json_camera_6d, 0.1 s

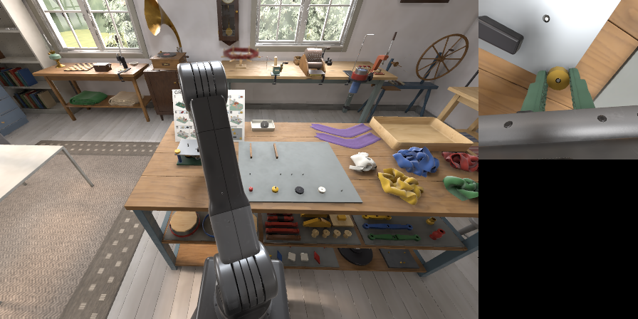R -115 -42 941, 0 75 66, 84 -35 41, 26. Base. Head 3 41. Camera 679, 0 -75 -66
{"arm": {"position": [-0.115, -0.042, 0.941], "rotation": [-0.540, -0.558, 0.631, 0.842, -0.353, 0.408], "gripper": 0.026}, "base": [0.000, 0.000, 0.000], "head": [0.045, 0.720]}

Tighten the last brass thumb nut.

{"arm": {"position": [-0.115, -0.042, 0.941], "rotation": [-0.072, -0.660, 0.748, 0.997, -0.045, 0.057], "gripper": 0.000}, "base": [0.000, 0.000, 0.000], "head": [0.043, 0.721]}
